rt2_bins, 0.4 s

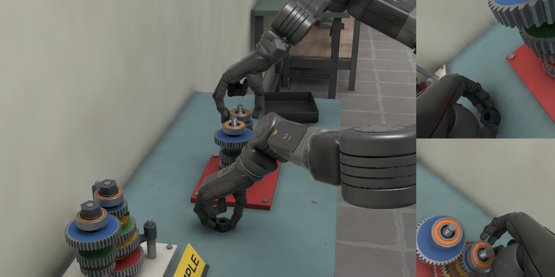R 522 5 986, 0 0 -100, 100 0 0, 50, tips 15 14 125, 24 79 125, 6 79 126, -10 40 66, -22 39 59. L 521 208 836, 0 0 -100, -100 0 0, 23, tips 15 -27 124, 24 -65 125, 6 -65 125, -10 -42 56, -22 -41 51. Base. Camera 326 1105 1435, 22 -88 -42, -97 -23 -2

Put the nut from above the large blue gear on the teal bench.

0 128 128 128 128 128 128 156 128 130 128 128 124 128 128 124 128 128 128 128 128 128 128 128 128 128 128 128 128 177 128 132 128 128 124 128 128 124 128 128 128 128 128 128 128 128 128 128
